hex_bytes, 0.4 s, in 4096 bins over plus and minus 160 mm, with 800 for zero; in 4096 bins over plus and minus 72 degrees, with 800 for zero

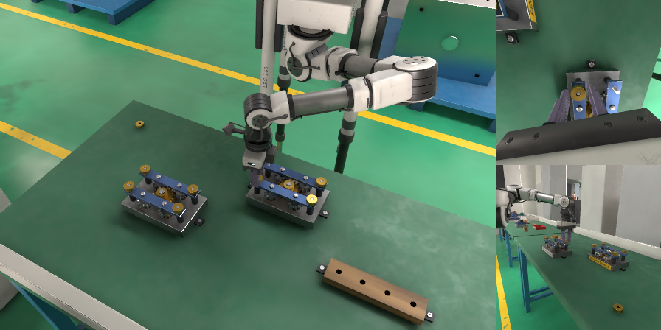R 20 794 705, 0 100 0, 30 0 95, 34. Base. Camera 887, -1 73 69, 100 1 0

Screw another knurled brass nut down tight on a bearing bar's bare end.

8018067FD8017FF7FBD9C800800800
